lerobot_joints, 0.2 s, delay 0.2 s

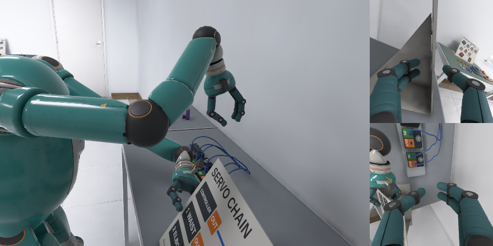R joints 82 52 -37 87 67 -106 43, 578 -225 340, 39 -1 -92, 92 1 39, 22, tips 0 -20 145, 12 19 146, -12 20 147. L joints 71 -17 -29 21 112 -58 21, 430 -341 128, -20 -96 -17, -88 11 46, 45, tips 0 31 146, 12 -31 147, -12 -31 147. Torso joints 488. Base. Camera 227 -881 582, 29 89 -34, 96 -29 5
{"right_j1.pos": 82.5, "right_j2.pos": 51.5, "right_j3.pos": -36.6, "right_j4.pos": 87.0, "right_j5.pos": 67.4, "right_j6.pos": -105.9, "right_j7.pos": 42.8, "right_grip.pos": 18, "right_thumb_x.pos": 0.0, "right_thumb_y.pos": -20.4, "right_thumb_z.pos": 145.3, "right_index_x.pos": 11.5, "right_index_y.pos": 18.9, "right_index_z.pos": 146.3, "right_middle_x.pos": -11.5, "right_middle_y.pos": 19.5, "right_middle_z.pos": 146.5, "left_j1.pos": 71.5, "left_j2.pos": -17.3, "left_j3.pos": -29.0, "left_j4.pos": 21.0, "left_j5.pos": 111.6, "left_j6.pos": -58.0, "left_j7.pos": 20.5, "left_grip.pos": 36, "left_thumb_x.pos": 0.0, "left_thumb_y.pos": 31.5, "left_thumb_z.pos": 145.8, "left_index_x.pos": 11.5, "left_index_y.pos": -30.8, "left_index_z.pos": 146.6, "left_middle_x.pos": -11.5, "left_middle_y.pos": -30.9, "left_middle_z.pos": 147.0, "t1.pos": 488.1, "forward.pos": 0.0, "left.pos": 0.0, "turn_left.pos": 0.0}

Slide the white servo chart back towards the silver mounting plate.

{"right_j1.pos": 82.5, "right_j2.pos": 51.5, "right_j3.pos": -36.6, "right_j4.pos": 87.0, "right_j5.pos": 67.4, "right_j6.pos": -105.9, "right_j7.pos": 42.8, "right_grip.pos": 18, "right_thumb_x.pos": 0.0, "right_thumb_y.pos": -19.8, "right_thumb_z.pos": 145.1, "right_index_x.pos": 11.5, "right_index_y.pos": 19.2, "right_index_z.pos": 146.1, "right_middle_x.pos": -11.5, "right_middle_y.pos": 19.2, "right_middle_z.pos": 147.0, "left_j1.pos": 71.4, "left_j2.pos": -17.3, "left_j3.pos": -29.1, "left_j4.pos": 21.1, "left_j5.pos": 111.5, "left_j6.pos": -58.0, "left_j7.pos": 20.6, "left_grip.pos": 21, "left_thumb_x.pos": 0.0, "left_thumb_y.pos": 21.2, "left_thumb_z.pos": 145.8, "left_index_x.pos": 11.5, "left_index_y.pos": -22.4, "left_index_z.pos": 146.6, "left_middle_x.pos": -11.5, "left_middle_y.pos": -20.8, "left_middle_z.pos": 147.0, "t1.pos": 488.1, "forward.pos": 0.0, "left.pos": 0.0, "turn_left.pos": 0.0}
